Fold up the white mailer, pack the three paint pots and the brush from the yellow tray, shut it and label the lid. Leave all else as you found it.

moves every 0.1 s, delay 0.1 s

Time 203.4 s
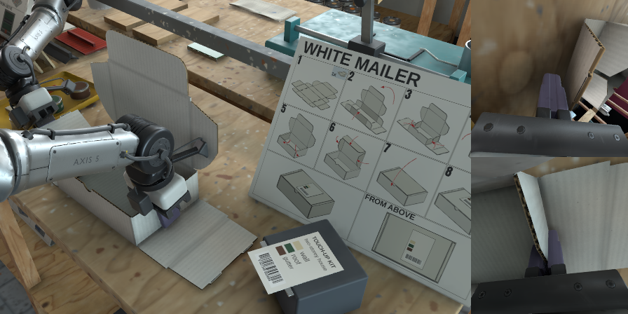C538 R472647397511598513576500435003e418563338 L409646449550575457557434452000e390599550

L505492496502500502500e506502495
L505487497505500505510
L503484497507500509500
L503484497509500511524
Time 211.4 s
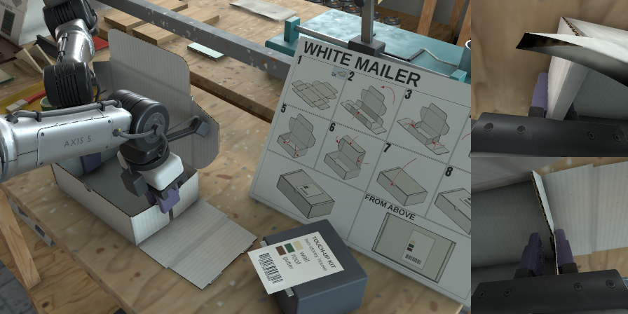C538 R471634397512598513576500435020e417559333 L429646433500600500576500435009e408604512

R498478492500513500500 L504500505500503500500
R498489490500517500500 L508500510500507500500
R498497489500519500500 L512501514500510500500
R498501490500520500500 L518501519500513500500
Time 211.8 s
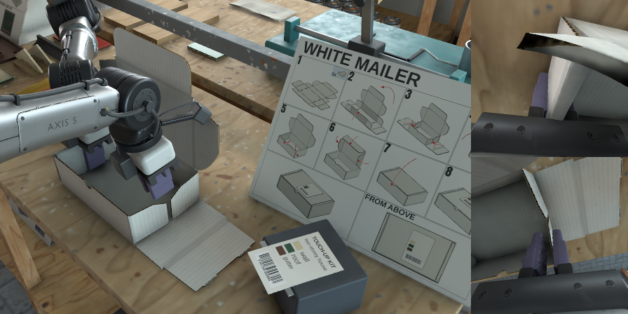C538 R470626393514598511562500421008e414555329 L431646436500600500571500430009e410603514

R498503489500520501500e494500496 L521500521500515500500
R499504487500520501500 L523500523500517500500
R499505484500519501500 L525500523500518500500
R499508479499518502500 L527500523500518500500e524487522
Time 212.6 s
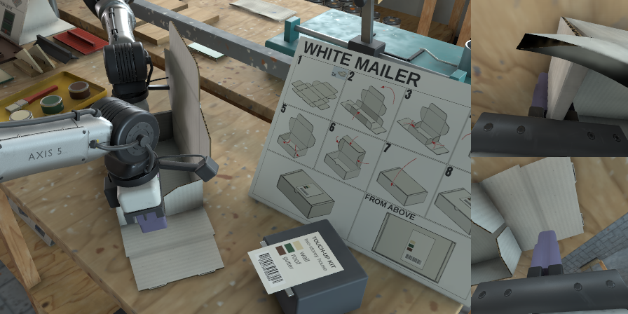C538 R470632376511599502518500402000e408556325 L451646454500600500529500404009e426594531

R505520467498497507500 L518500512500511500500
R504525473499497506500 L512502508500507500500
R503528480499498504500 L507503505500504500500
R501519489499499502500 L502503502500502500500
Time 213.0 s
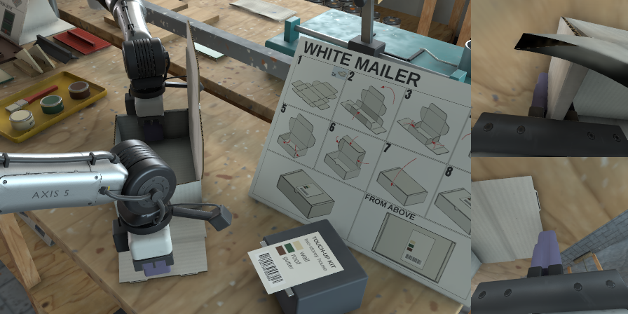C538 R472642363501600501522500402000e408557326 L458647458500600500515500401009e430591534

R500507496 L501502501
hold
L500502500501500500500
hold
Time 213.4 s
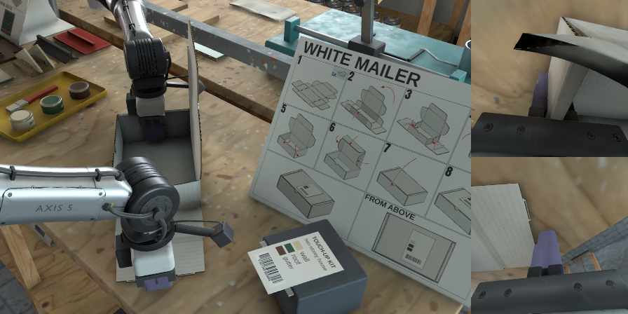C538 R472645361500600500522500402000e409559328 L458647458500600500514500401009e431590535

hold
hold
hold
R501500499
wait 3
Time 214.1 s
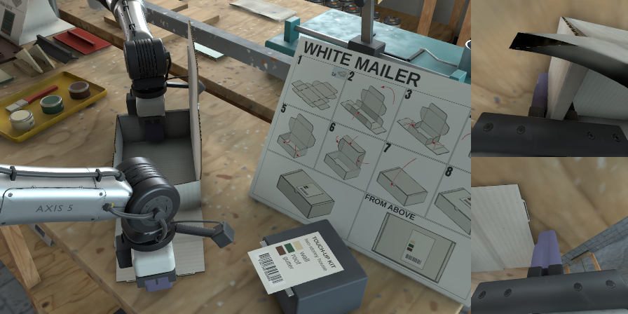C538 R472645361500600500522500402000e409559328 L458647458500600500514500401009e431590535

R501505502
R502509505500499500500e506502506
R502509506
R501505504
R499502506
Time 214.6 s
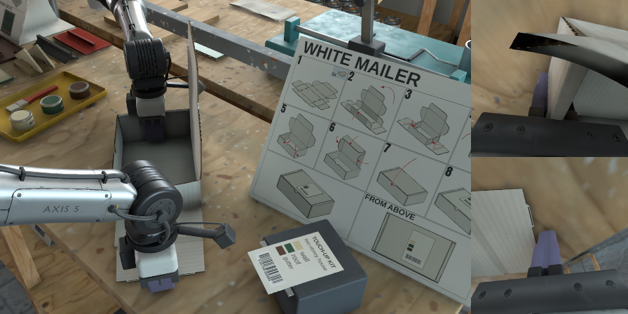C538 R473648363500600500523500403000e411560330 L458647458500600500514500401009e431590534

R498500508501500500500
R499499507505500497500
R500498504509500494500
R499497504514501493500
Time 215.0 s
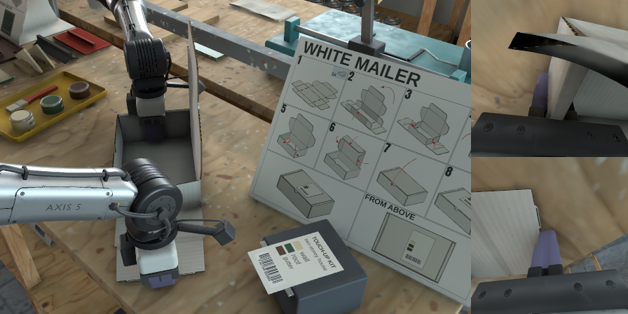C538 R473648365502600502523502403000e410560330 L459647458500600500514500401009e431590535

R499496505517501493500
R499495506518502494500
R498494507518503495500
R498493509518506499500
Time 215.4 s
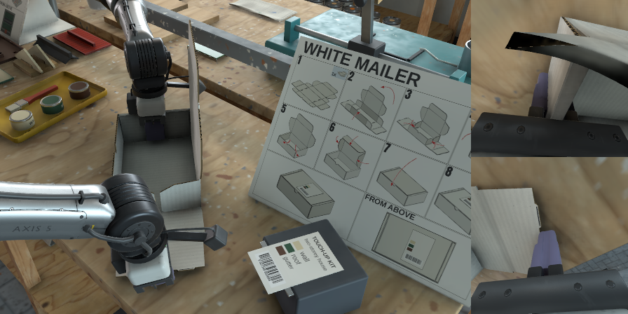C538 R473647366512597523521520404000e404560325 L459647459500600500514500401009e431590535

R497492511517507502500
R496491513516504505500
R495490514514499507500
R495494513509498506500
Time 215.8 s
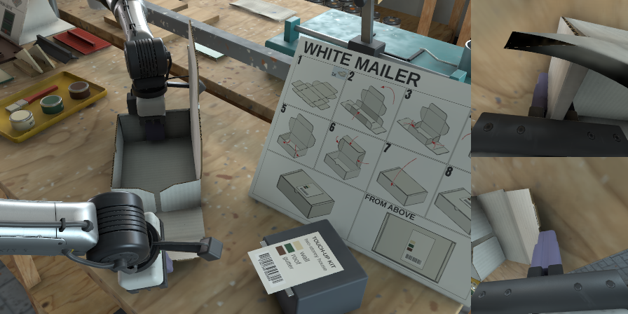C538 R472643368514589543513542410000e399561324 L459647459500600501514501401009e431590535

hold
R498501504502499501500
R499500502501499500500
hold
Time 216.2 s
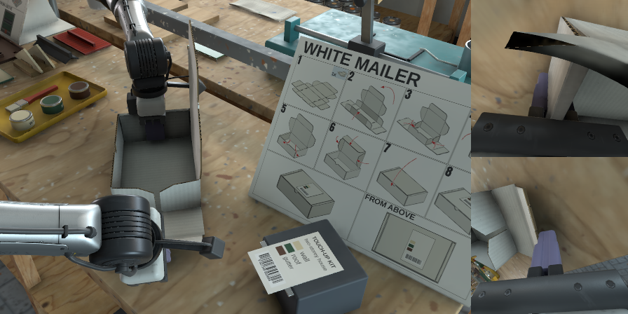C538 R471641371509586551512550414000e400561324 L459647459500600500514501401009e431590535

R499501501
R499502501501500501500
R498503504506498504500
R497504507512496507500
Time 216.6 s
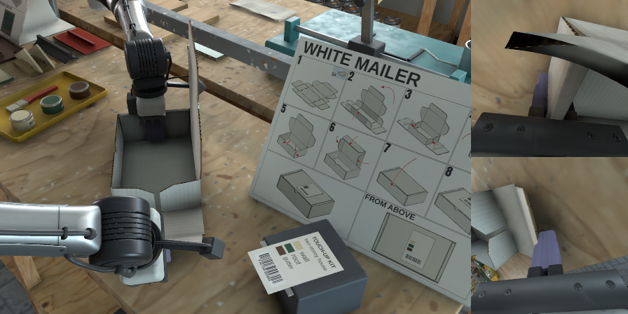C538 R471641371509585551512550414000e400562324 L459647459500600501514501401009e431590535

R497506512514496507500
R497509516512495507500
R497510519508495507500
R497510520504495506500
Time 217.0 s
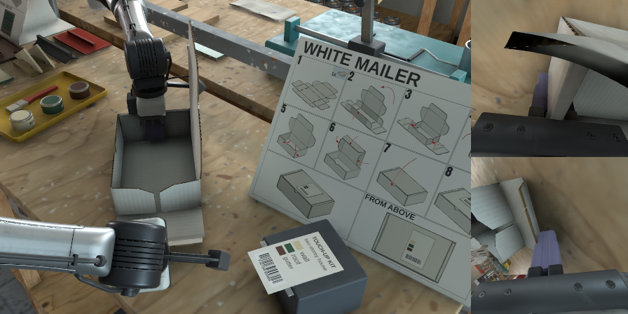C538 R471643373498576565511565425000e402566329 L459647459500600501514501401009e431590535

R497509519501497503500
R499501509498499501500
R499493502494500499500e502489492
R499487503491500498510 L499502499
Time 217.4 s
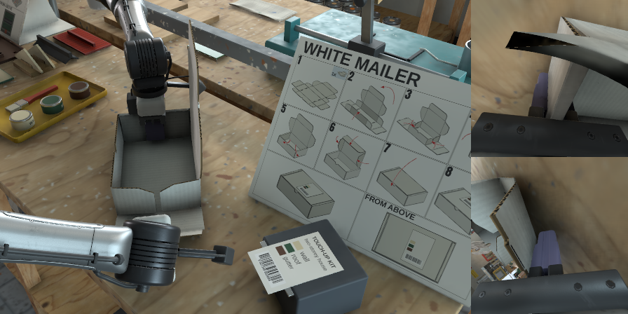C538 R470645379490574567510567427000e406569333 L459647459500600500514500401009e431590535

R499484503489500498500
R499484503487500498524
R500485503486500498500
R500485504486500498536
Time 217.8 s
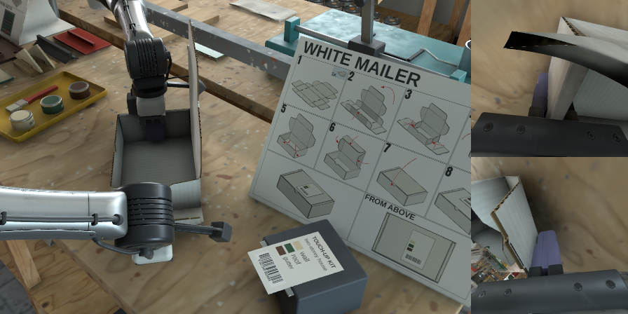C538 R469639381493584554512555417000e406562328 L459647459500600500514500401009e431590535

R499486505489500498500
R499488506492500497533
R499489508494501497500
R498490511495501497527
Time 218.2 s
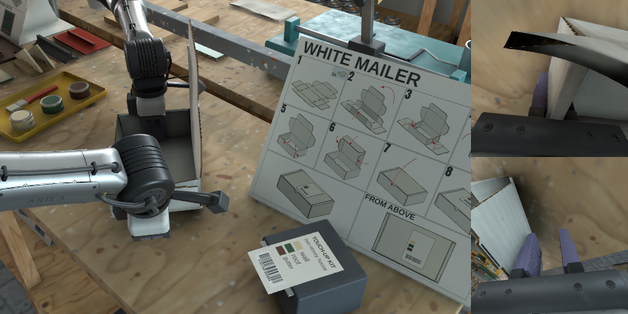C538 R469634383496592540513540409033e407557326 L459647458500600500514500401009e431590535

R498492513497501498500
R498494514498501498519
R497495516499501498500
R497497517501500498507
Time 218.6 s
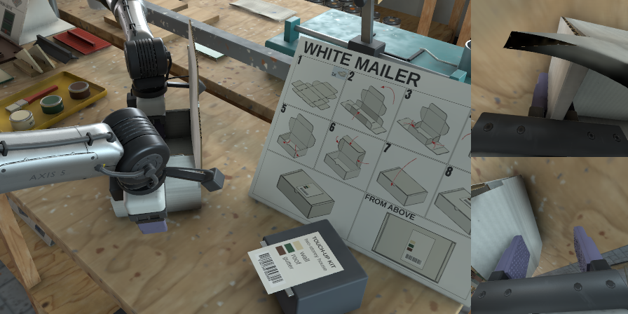C538 R469630388500594535513534407068e408556326 L459647458500600500514500401009e431590535

R497500517503500498500
R497501517504501498500
R497502518505501499500
R497502521506501499500
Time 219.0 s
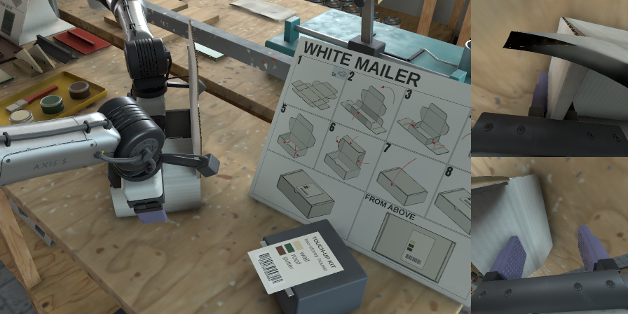C538 R468630394503593537513536408074e409558327 L459647458500600500514500401009e431590535

R497503520506501500500
R496504517505500500500
R498503510503500500500
R498502504
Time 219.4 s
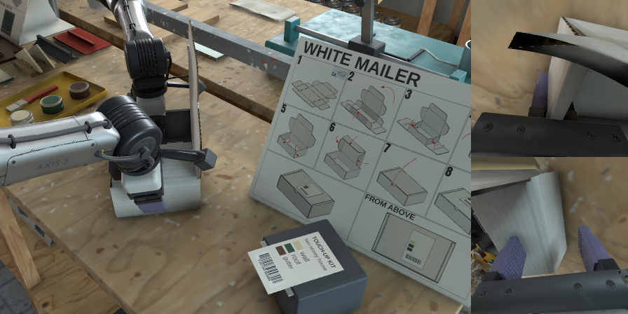C538 R467630401504590544513543411075e409561329 L459647458500600500514500401009e431590535

hold
hold
R499503506499500500490e506499503
R499504511497499500481e509501506
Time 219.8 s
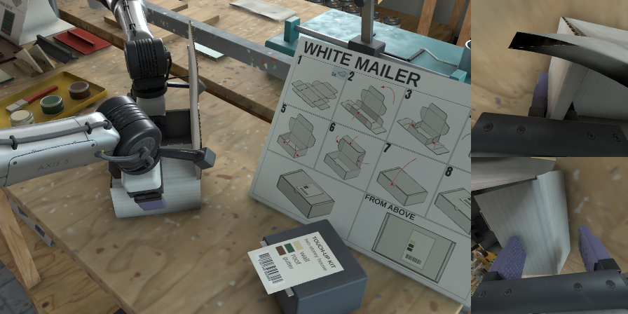C538 R466631403504589544513544411075e409561329 L459647458500600500514500401009e431590535

R499504513493499499500
R499505511489500498478
R499510507485500498500
R500516501483500499476
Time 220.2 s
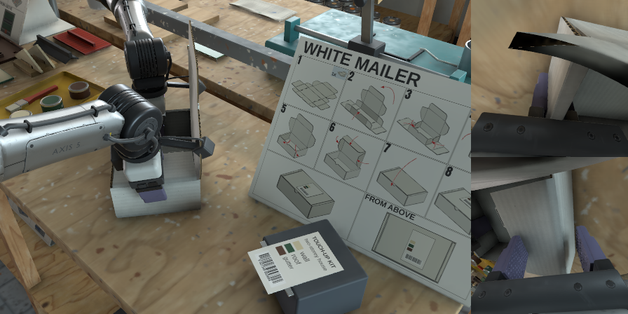C538 R466632407506594534514533407065e413562332 L459647458500600500514500401009e431590535

R501519497482499501500
R501518495482499502485
R502516495484500502500
R502516495487500502490
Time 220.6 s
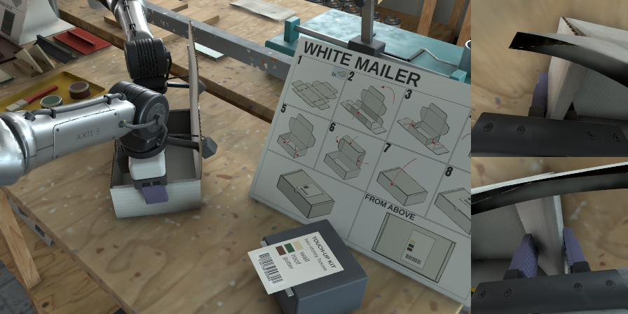C538 R467640406503600507515507401036e420565341 L459647458500600500514500401009e431590535

R502514494492500503493
R501511495497499503490
R500505494499500501481
R500501492499500500500
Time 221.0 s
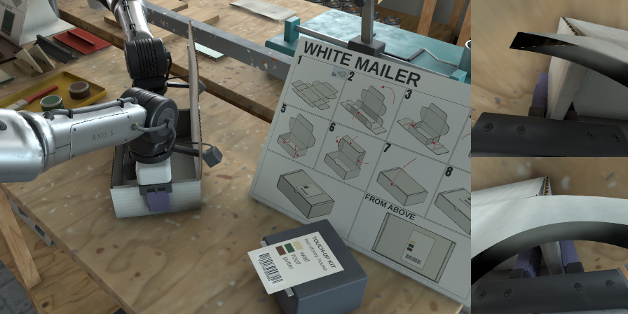C538 R467644405500600501515501401030e422566344 L459647458500600500514500401009e431590534

R500498493
R501497493
R501498495
hold
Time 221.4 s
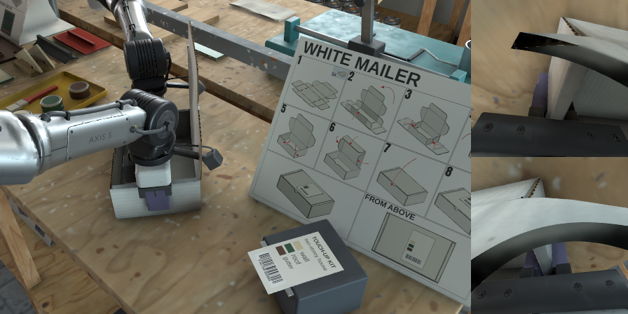C538 R467643402500600500514500401009e421565343 L459647458500600500514500401009e431591534

hold
R500507500
R500513500500499500497
R499515500500499500507
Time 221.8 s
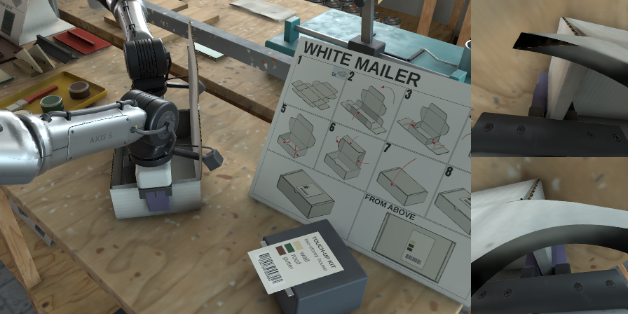C538 R468644403500600500514500401010e422566343 L459647458500600500514500401009e431590534

R499515500
R498513500e501502504
R498512500
hold
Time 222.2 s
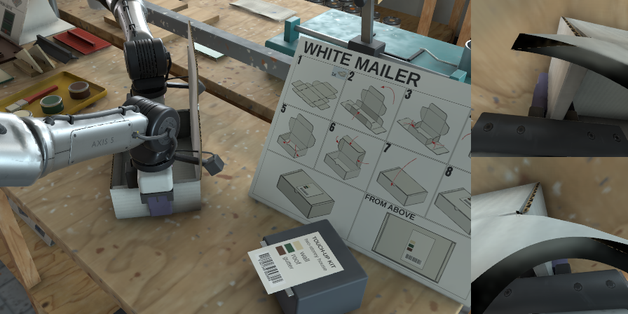C538 R468647403500600500514500401010e422566344 L459647458500600500514500401009e431590534

hold
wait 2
R499500501500500500500 L499500501
hold
hold
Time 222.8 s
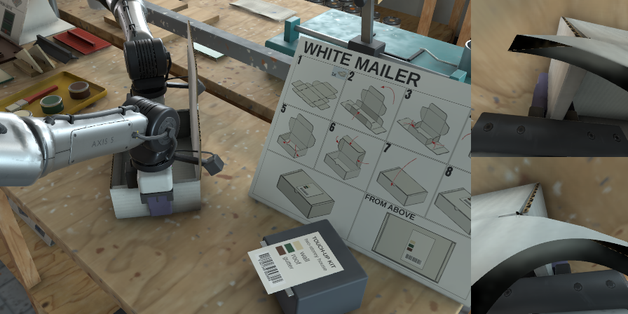C538 R468647403501600500514500401009e422566344 L458647458500600500514500401009e431590534

hold
hold
R500500500500500500515 L500500500500500500515
hold
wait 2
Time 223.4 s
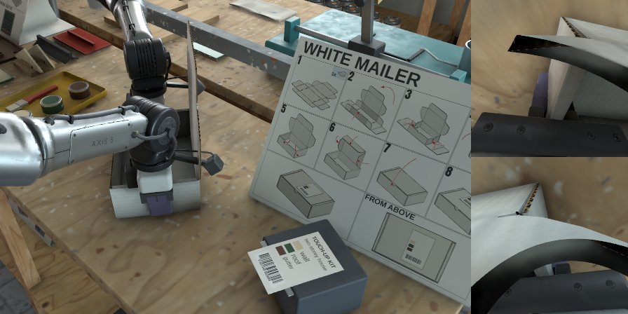C538 R468647403501600500514500401013e422566344 L458647458500600500514500401009e431590534

hold
hold
R500497500 L500497500
R499479499 L501480500
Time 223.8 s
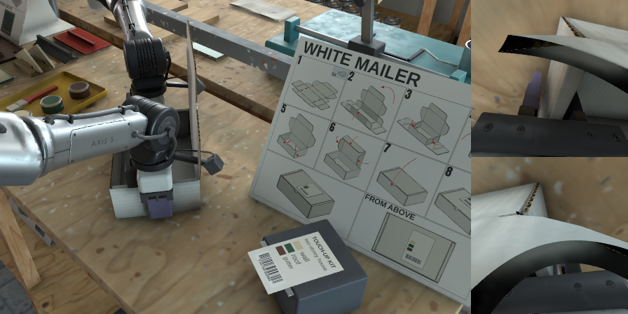C538 R468646403501600500514500401024e422566344 L458646458500600500514500401024e431590535

R498459497 L502462499
R497447492 L503452499
R491448485501500501500e494472473 L502456499
R479463470503500502500 L501473500
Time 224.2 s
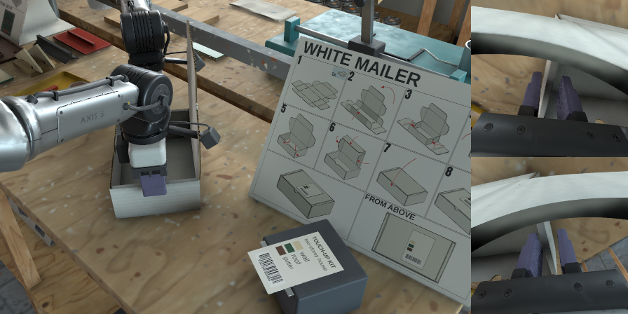C538 R467629401501600500514500401024e421560338 L459631458500600500514500401024e434588536

R469478457505500502500
R464487450505500501500
R467489454505500501500 L495501502500502500540
R481493473 L480500511500513500540
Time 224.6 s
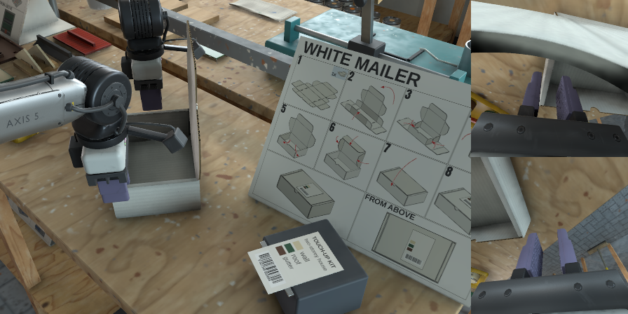C538 R454620383499600507514507401024e408550322 L459626458500600500514500401024e436586536

R493497491 L464501520500524500540e494494528
L456501526500530500540
L456500526500531500540
L455500524500531500534
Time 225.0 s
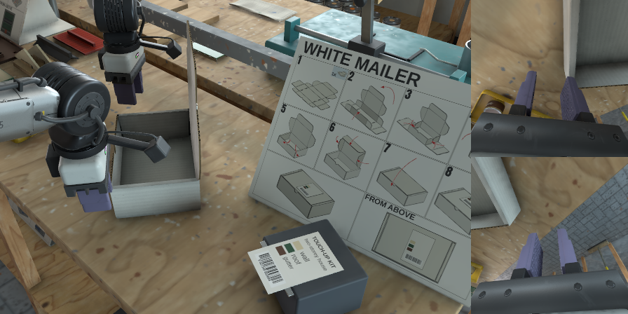C538 R451618379499600509515509401024e400546316 L444626466500600500480500402041e433585545

L455500524501531500500
L456500525501531501500
L456501524500531501500
L456501524500531501500
